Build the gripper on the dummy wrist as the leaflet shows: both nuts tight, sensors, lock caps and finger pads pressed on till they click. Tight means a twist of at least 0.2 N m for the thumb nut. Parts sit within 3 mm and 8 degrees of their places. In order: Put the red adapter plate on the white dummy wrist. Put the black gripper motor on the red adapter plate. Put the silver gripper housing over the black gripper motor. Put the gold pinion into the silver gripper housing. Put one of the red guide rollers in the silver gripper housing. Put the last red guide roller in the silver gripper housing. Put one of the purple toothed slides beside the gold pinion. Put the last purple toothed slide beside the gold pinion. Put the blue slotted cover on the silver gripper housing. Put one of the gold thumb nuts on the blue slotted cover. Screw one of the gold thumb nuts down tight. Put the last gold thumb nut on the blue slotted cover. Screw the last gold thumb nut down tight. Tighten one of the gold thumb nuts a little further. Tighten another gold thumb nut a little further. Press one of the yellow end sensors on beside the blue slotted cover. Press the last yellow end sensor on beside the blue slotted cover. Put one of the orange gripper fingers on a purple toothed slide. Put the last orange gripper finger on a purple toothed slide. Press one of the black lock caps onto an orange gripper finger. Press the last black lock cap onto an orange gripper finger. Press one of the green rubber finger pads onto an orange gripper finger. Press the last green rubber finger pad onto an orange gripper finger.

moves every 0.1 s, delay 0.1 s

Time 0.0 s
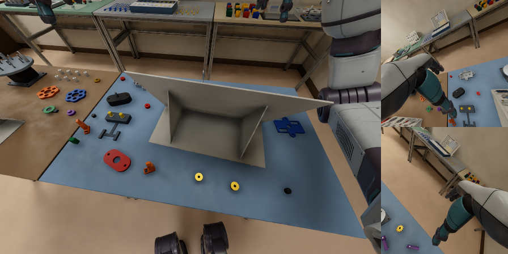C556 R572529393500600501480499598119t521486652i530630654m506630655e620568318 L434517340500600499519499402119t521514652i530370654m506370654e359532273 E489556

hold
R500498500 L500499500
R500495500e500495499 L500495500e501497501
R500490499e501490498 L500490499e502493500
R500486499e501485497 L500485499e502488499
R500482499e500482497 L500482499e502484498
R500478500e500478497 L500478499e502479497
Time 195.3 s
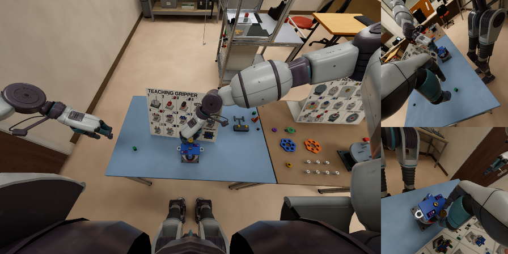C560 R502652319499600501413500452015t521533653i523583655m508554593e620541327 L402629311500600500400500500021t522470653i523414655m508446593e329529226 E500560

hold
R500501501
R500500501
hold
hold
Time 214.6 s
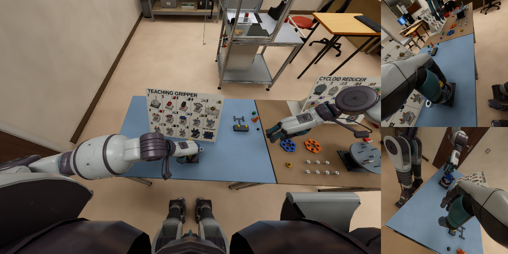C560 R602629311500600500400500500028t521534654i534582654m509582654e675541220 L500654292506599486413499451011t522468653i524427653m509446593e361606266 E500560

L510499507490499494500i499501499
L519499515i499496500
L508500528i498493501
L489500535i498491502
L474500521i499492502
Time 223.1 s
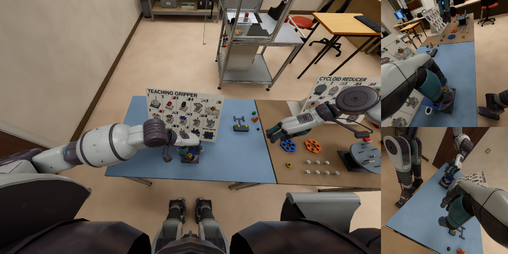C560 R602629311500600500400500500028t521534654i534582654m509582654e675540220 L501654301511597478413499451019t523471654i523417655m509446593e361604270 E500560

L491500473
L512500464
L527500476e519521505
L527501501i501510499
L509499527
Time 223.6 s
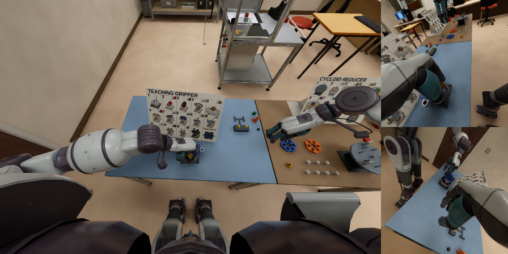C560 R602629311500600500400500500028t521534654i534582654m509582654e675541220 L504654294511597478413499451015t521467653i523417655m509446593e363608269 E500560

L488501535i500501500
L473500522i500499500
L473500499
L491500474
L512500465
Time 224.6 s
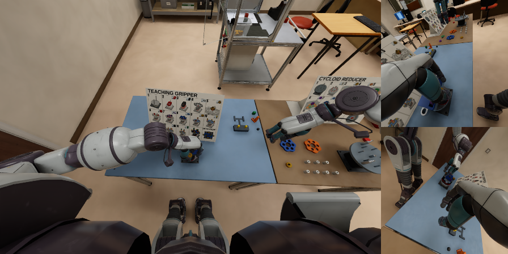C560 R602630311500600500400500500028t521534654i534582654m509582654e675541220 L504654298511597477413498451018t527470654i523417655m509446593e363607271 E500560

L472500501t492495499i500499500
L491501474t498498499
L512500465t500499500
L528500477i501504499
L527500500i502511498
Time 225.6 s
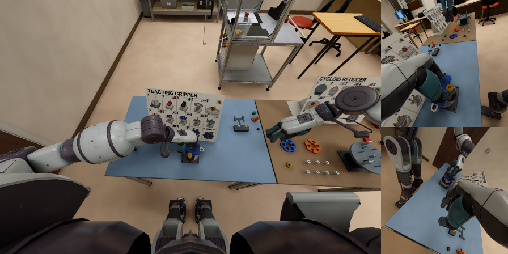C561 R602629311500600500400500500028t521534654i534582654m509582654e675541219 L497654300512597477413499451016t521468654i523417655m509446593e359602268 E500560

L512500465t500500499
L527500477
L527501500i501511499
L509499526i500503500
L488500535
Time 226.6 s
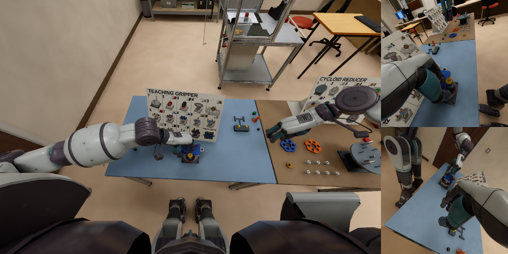C561 R603629311500600500400500500028t521534654i534582654m509582654e676541220 L498654297512597478413499450019t521467654i521408656m509446593e360604265 E500560

L526500500i501510499
L508500526i500503500
L488501536i500501500
L480500525t499500500
L484500507t493494499
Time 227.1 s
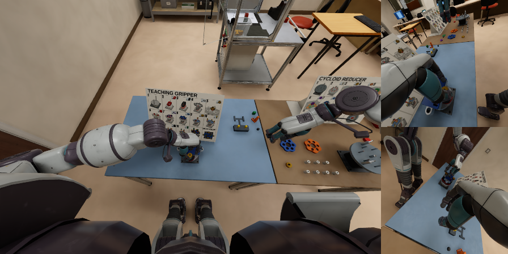C560 R602629311500600500400500500028t521534654i534582654m509582654e675541220 L501654301511597478413498451019t525471654i523417655m509446593e362605270 E500560

L497500488
L505500482t500499500e500502496
L507500487
hold
L500500500
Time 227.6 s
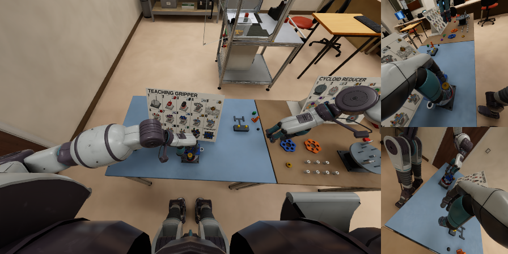C560 R602630311500600500400500500028t521534654i534582654m509582654e675541220 L501654297511597478413499451015t521467653i523417655m509446593e361605269 E500560

hold
hold
hold
hold
R498500500500499500500
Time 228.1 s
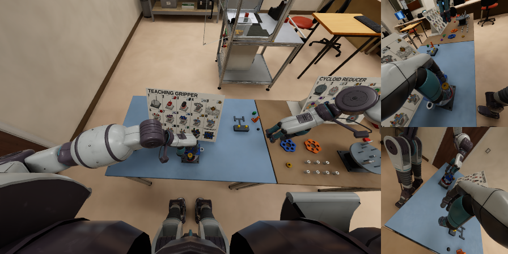C560 R602630311500600500400500500028t521534654i534582654m509582654e675541220 L501654297511597478413499451015t521467653i523417655m509446593e361605269 E500560

R485500500500497500500
R470501501500495501500 L500499500
R455501501500492501500 L500497500
R447501501500490501500 L499493500
R442501501500489501500 L499487501
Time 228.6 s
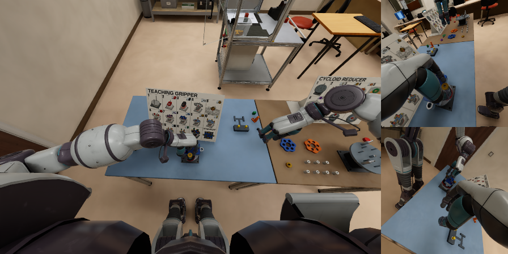C560 R586630311500600500401500489028t521534654i534582654m509582654e675540234 L501653297511597478413499451015t521467653i523417655m509446593e361605269 E500560

R442501501500489502500e493495558 L498481501500501500500
R442501501500489502500 L492478504500503500500
R442500501500490502500 L482479508501506500500
R441501501500490502500 L466485515501508500500
R441501501500489502500e475496568 L453494519501510501500
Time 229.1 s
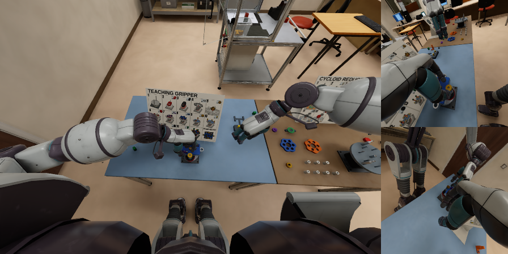C560 R559630311498600499404498473028t521534654i534582654m509582654e668538266 L496644299510597478410499456015t521467653i523417655m509446593e355595270 E500560

R441501501500489502500e469496569 L446499523502511501500
R441500501500490502500e465498566 L445501524502512500500
R441501501500490502500e460502564 L445502524501512500500
R442501501500489502500e456503562 L445502523501511501500
R442501502499489502500e452504559 L445502523502511501500
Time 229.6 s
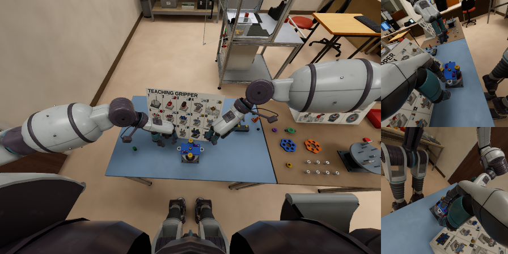C560 R528631312496600498411496455028t521534654i534582654m509582654e649537301 L469643311505598480403500474015t521467653i523417655m509446593e342575262 E500560

R441501502499490502500e449506555 L445502523502512501500
R441501501500489502500e446507551 L445502523502512500500
R442502501500488502500e445509546 L446502523501511500500
R447501502500486502500e445511540 L445502523502511501500
R452502502500484502500e446513534 L446502523502512501500
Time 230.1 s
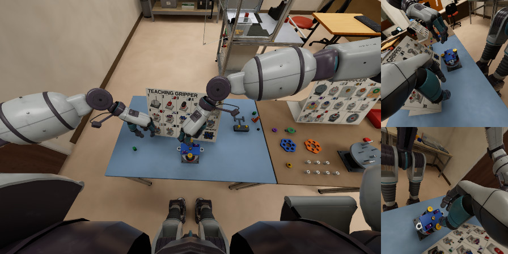C560 R496631312495600496424493435028t521534654i534582654m509582654e621540326 L438644324501599485400501496015t521467653i523417655m509446593e337565256 E500560

R460508503500482501500e449517528 L446502523502512501500
R469512504500482501500e455518521 L448501526502511501500
R488515505499482501500e471518512 L455502534502511501500
R507515506499481501500e487515504 L465502543502512501500
R521515507499481501500e497511500 L482501552502512501500
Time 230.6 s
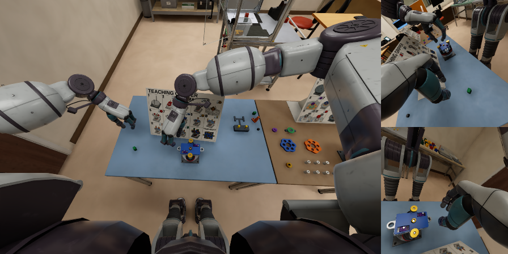C560 R484637314495600493446492416028t521534654i534582654m509582654e603549336 L415645337499599488401501514015t521467653i523417655m509446593e339566260 E500560

R526515508500481501500 L496499558502511501500
R530517509500481500500 L506501559502511501500
R531516510500482500500 L509502559502512501500
R528513509500485499500e503501499 L510501559502512501500
R523510506500488499500e500499500 L510500559502512501500
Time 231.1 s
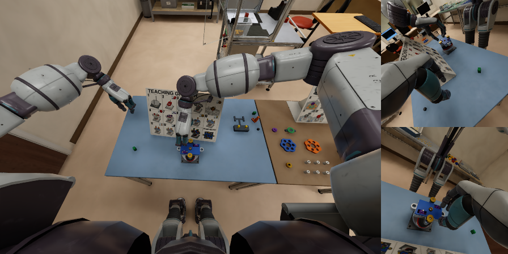C560 R499645318496600491479490403028t521534654i534582654m509582654e604553334 L413645369499600492407502536015t521467653i523417655m509446593e354578285 E500560

R513506504500493499500 L510500559503511501500
R505502502 L512501559503511501500e548500556
L516506557503511501500e553498556
L521511553503512501500e557498553
L529524539503512501500e554504543
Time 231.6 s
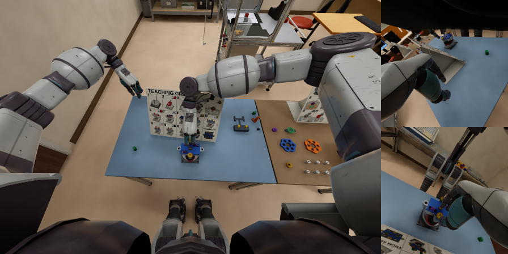C560 R502647319497600491485491402028t521534654i534582654m509582654e604553334 L419647399500600496416502554015t521467653i523417655m509446593e379579313 E500560

L535533525503511501500e548509531
L532538512503510501500e538512519
L523536505502508501500e530511512
L512533501502506501500
L505526501
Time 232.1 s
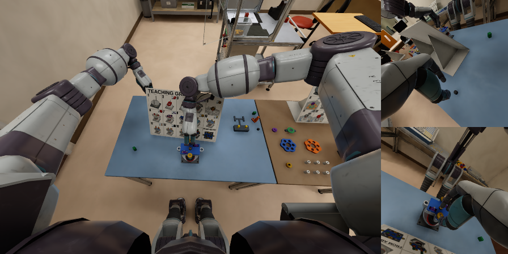C560 R502647319497600491484491402028t521534654i534582654m509582654e604553334 L431663405501600499425501566015t521467653i523417655m509446593e398584323 E500560

L501514501501502500500
hold
hold
L500500499
R500501500
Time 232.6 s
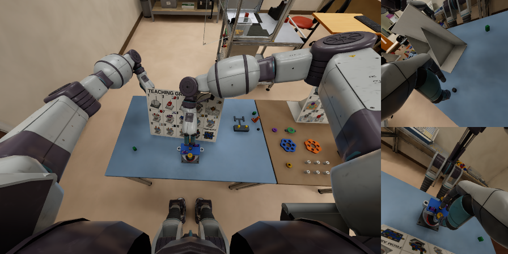C560 R502647319497600491484491402028t521534654i534582654m509582654e604553334 L432668406501600500427501568015t521467653i523417655m509446593e400585323 E500560

R499509500
R499516500500499500500
R499518500
R500513501500500499500
R500507500
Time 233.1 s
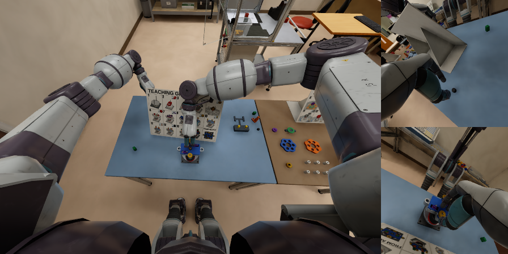C561 R502653319498600491485490402028t521534654i534582654m509582654e602557334 L432668405500600500427500568015t521467653i523417655m509446593e400585323 E500560

R500503499
Re498497501
hold
hold
hold
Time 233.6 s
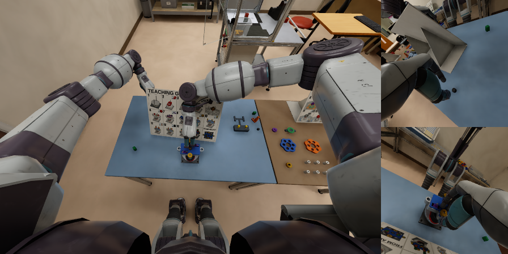C560 R502654319498600491485490402028t521534654i534582654m509582654e601557335 L432668406501600500427501568015t521467653i523417655m509446593e400585323 E500560

R500501500t500503500i500499500m500499500
R500501500t500506500i500495500m500495500
hold
R500501500t500505500i500495500m500495500
Rt500500499i500495500m500495500
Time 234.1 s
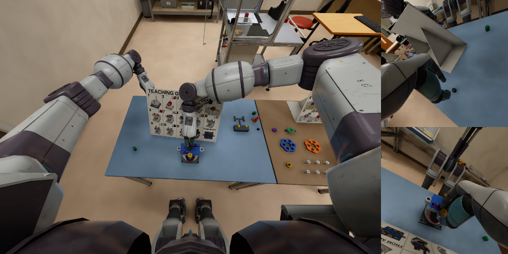C560 R502654319498600491485490402019t521538654i534578655m509577654e601557335 L432668406500600500427501568015t521467653i523417655m509446593e400585323 E500560

R500500500500501501500i500498500m500495500
R500500501500507501500t500508498i500497499m500498499
R500501503500514500500t502522494i498492497m499493496
R501501504500518500500t504534488i497485494m499487493
R502500503500519500500t505535486i497482493m499485492e522499489
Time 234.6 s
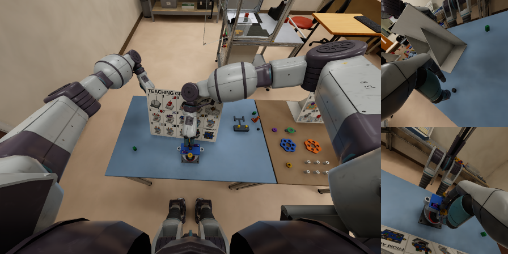C560 R502654320497600491472490404014t521542653i534577655m509575654e607558332 L432668406501600500427500568015t521467653i523417655m509446593e400585323 E500560

R502500502500519501500t505532487i497481493
R501500502500519501500t507531487m499484492
R501500501500519501500m499483492e523498488
R501500501500519500500
R501500501500520500500
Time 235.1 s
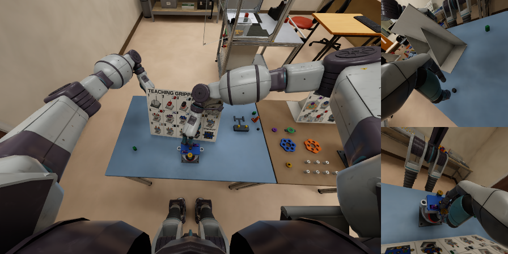C560 R503654320494599492441490420011t517544652i535576654m508576654e617557326 L432668405500600500427500568015t521467653i523417655m509446593e400585323 E500560

R501500501500520501500t511530487
R501500500501520501500e520495487
R501500500501520501500
R501500500500519500500t513530488i495481493
R502500499500519500500
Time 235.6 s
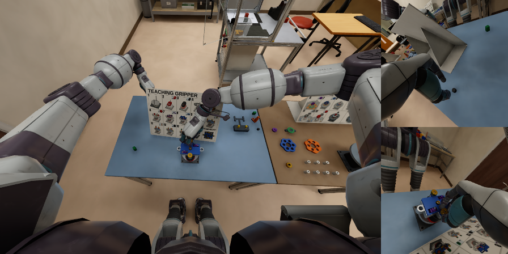C560 R503654320491599495419490442010t516545651i536576654m508575654e627555320 L432668406501600500427500568015t521467653i523417655m509446593e400585323 E500560

R502500499500519500500e514489492
R502500499500520501500
R502500499500520500500t514530487i495480492
R502501499501520500500
R502501498501519500500e508491494
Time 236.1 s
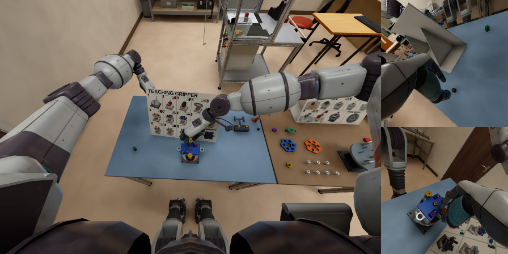C560 R504654319490599498404490476010t517545652i536576654m508574654e632549318 L432668405501600500427501568015t521467653i523417655m509446593e400585323 E500560

R501500498500518501500t515530488e513506487
R501500499500512501500
hold
Rt516530487i495479492
hold
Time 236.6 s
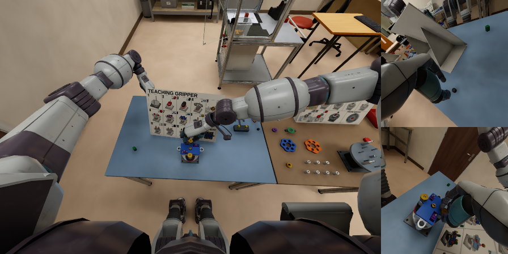C560 R503654319489599500401489492010t517545652i536576654m508574653e635551314 L432668405500600500427501568015t521467653i523417655m509446593e400585323 E500560

Rt513523491i496484494m500488494
R499500499500498500500t504508498i498495498m500496498
R496499498500496500500t500499500i500501500m500501500
R496498498
R497496498500498500500i500502500m500501500
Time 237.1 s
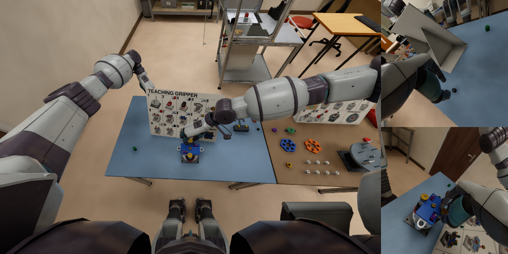C561 R503654319489599500401489488015t516540653i536577654m508575654e633550316 L432668405500600500427501568015t521467653i523417655m509446593e400585323 E500560

R499495499500492499500t501502499m500502500
R500495499500484499500t501501499i500504500m500504500
R499496500500480500500t503495499i499506500m500507500
R498499500499479500500t505493500i499504500
R499500500499479500500t506493501i498501501m501503501
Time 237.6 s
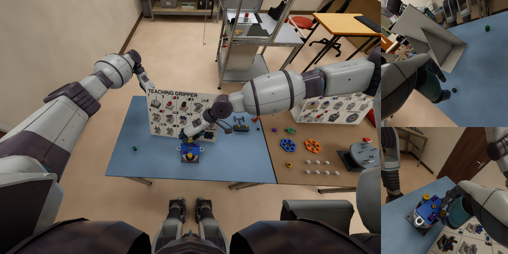C560 R503652319490599498406490467023t517537652i535582654m508581654e630550319 L432668405501600500427501568015t521467653i523417655m509446593e400585323 E500560

R500500501499480500500t503497501i499500500
R500500501500480500500t501500501
R499500501500479500500e483506512
R498500501500479500500
R499500502500480499500
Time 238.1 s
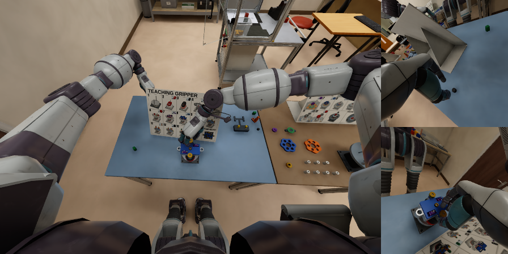C560 R502652319491599494424489436028t522533653i534582654m509582655e623555323 L432668405500600500427500568015t521467653i523417655m509446593e400585323 E500560

R499500501500480499500
R499500501500480499500e477501514
R499500500500480499500
R499500500500480499500
R499501501500480499500e475499514
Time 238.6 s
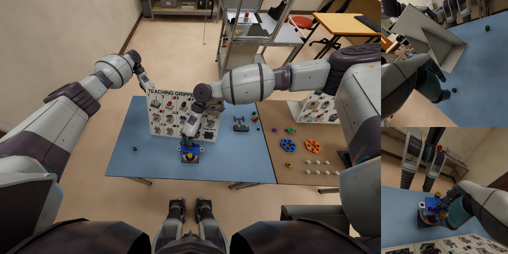C560 R502652319494599492451490413028t522534653i534582654m509582655e613556329 L432668406500600500427500568015t521467653i523417655m509446593e400585323 E500560

R500501501500480499500
R499502501500480499500
R499504500500481499500
R499505500500487499500e482500508
R500505500e491499504
